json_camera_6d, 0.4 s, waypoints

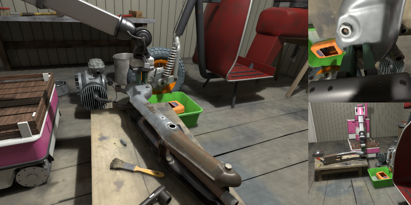R -57 -99 803, -4 88 48, -90 17 -39, 15. Camera 666, 4 -88 -47
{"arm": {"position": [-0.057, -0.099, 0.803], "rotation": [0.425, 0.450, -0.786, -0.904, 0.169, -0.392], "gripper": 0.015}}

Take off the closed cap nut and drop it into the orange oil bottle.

{"arm": {"position": [-0.057, -0.101, 0.802], "rotation": [0.525, 0.428, -0.736, -0.850, 0.218, -0.479], "gripper": 0.000}}
